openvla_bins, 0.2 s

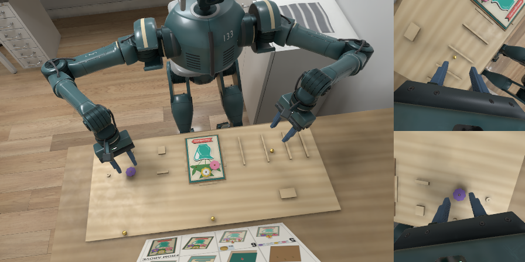R -237 116 873, 21 71 67, -88 44 -19, 45. L 271 1 846, -22 62 76, -48 -74 47, 51. Base. Camera 851, -5 -50 -86

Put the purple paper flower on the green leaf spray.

129 132 131 127 128 128 103 128 128 128 128 128 128 118 128 128 128
